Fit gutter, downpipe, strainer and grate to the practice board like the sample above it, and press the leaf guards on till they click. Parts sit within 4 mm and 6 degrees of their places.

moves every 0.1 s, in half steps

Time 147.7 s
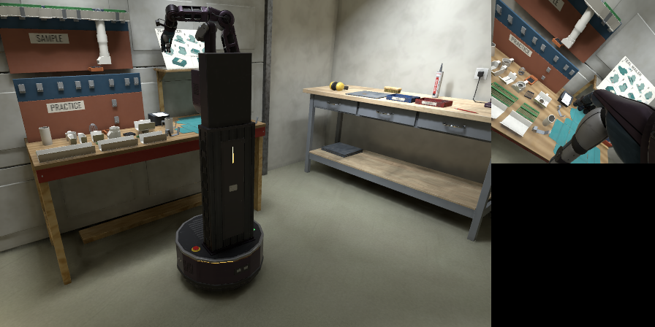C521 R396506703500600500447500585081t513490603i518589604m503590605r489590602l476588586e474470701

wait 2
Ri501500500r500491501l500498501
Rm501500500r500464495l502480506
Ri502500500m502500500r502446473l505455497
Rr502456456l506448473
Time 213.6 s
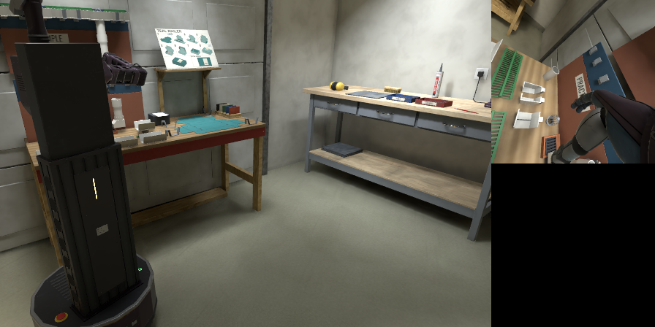C521 R296561711502597523400501505072t512497605i520581606m505582605r492533556l482533550e366536663

hold
hold
hold
hold
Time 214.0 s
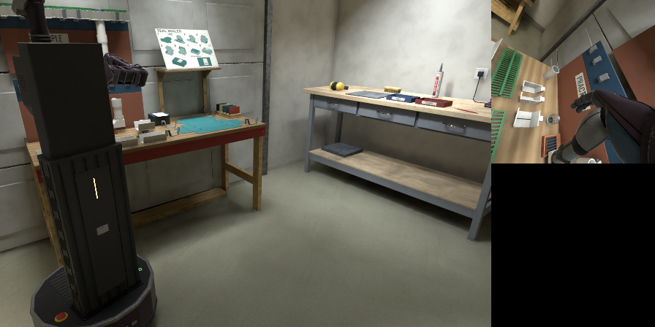C521 R296562713502598522400501505072t512497605i520581606m505582605r492533556l482533550e366536662

hold
hold
hold
hold
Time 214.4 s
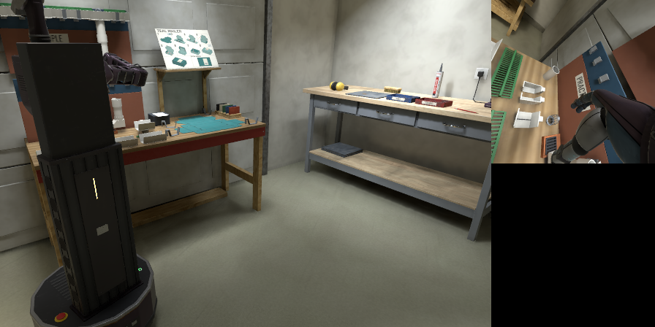C521 R296562713502598522400501505072t512497605i520581606m505582605r492533556l482533550e366536662

hold
hold
R496502496499502499500
R485512490497506497500
R473526479495510493500
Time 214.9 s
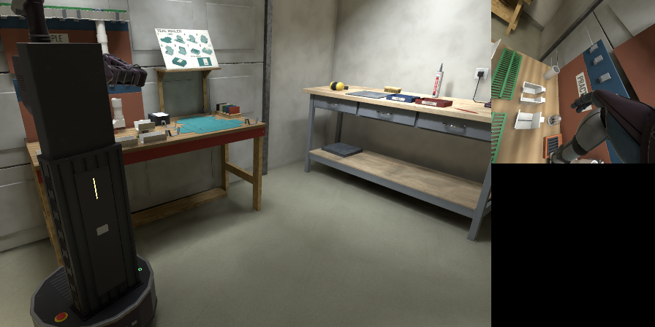C521 R294564711504598520400503508072t512497605i520581606m505582605r492533556l482533550e366536663

R460538470495516490500
R447546461494522489500
R432552450495526490500
R421552441498528493500e454524507
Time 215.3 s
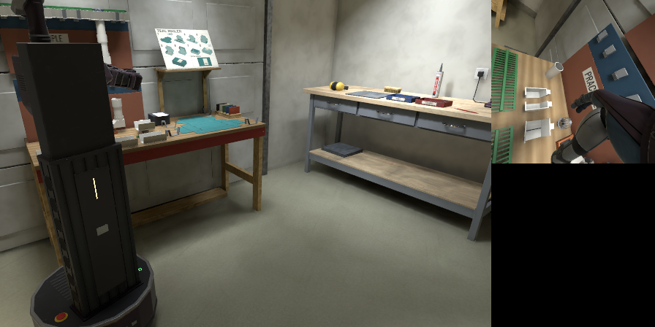C521 R283574702515598515404511524072t512497605i520581606m505582605r492533556l482533550e359541664

R415548433503530500500e449524506
R409540425505532507500e448530502
R405532418507530517500e442532499
R404520412507528522500e443526498
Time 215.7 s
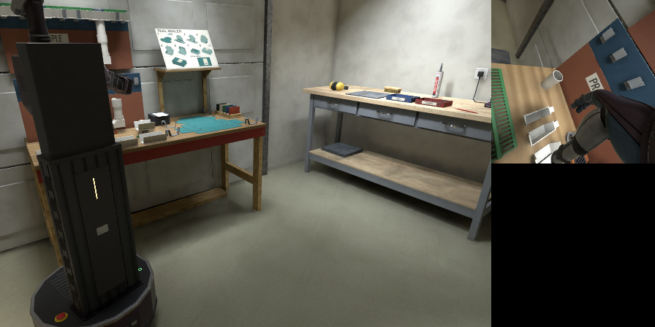C521 R266582689513598515410505543072t512497605i520581606m505582605r492533556l482533550e347547664

R410510412506524529500e447522496
R417500410505520534500e452520494
R428494415501514535500e457516494
R442490424498510533500e463512494
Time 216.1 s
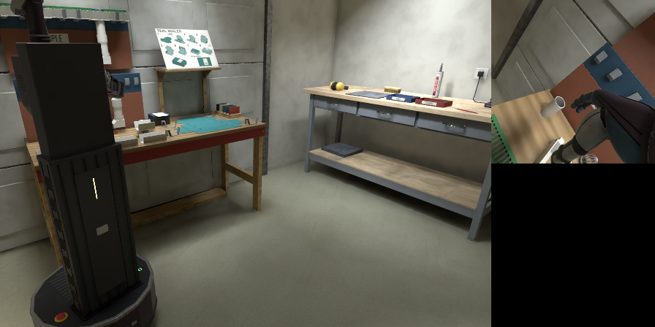C521 R246582668490598517419482556072t512497605i520581606m505582605r492533556l482533550e336551663

R455490439496508526500e473510494
R470492455497504519500e480508495
R486494474499502510500e491504498
hold
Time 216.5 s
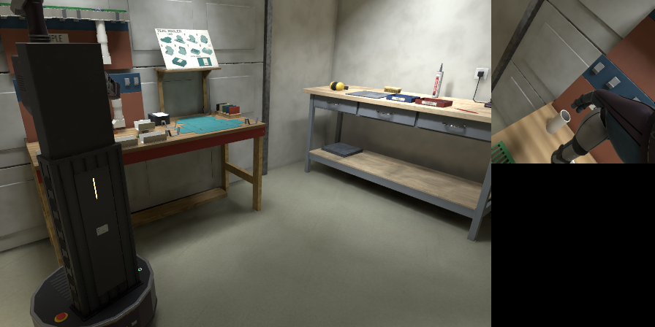C521 R240581661480597516424474559072t512497605i520581606m505582605r492533556l482533550e331553662

hold
hold
hold
R487508518m500499500
R470516540t500506501i499497500m500496500r500500499l500500499
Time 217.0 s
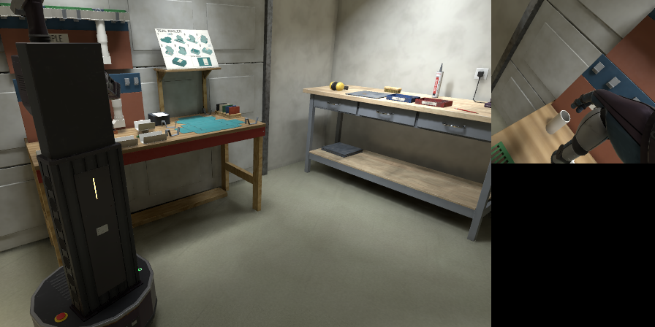C521 R239582662480597516424474559072t512497605i520581606m505582605r492533556l482533550e331553662

R455522556t500503500i500497500m500497500l501500500
R447526568t500506501m500497500
R442528574t500500499m500499500
R443528573t500504500i500497500m500496500
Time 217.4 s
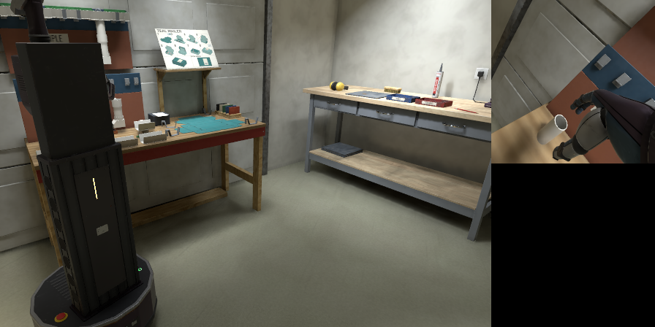C521 R229587676480597516423475559064t513502605i520578606m505578605r492533555l483533550e323554660

R447534568500500503500t500498499i500500499m500501500e448498486
R453540565i500501500m500501500e445498483
R463548550
R475552531
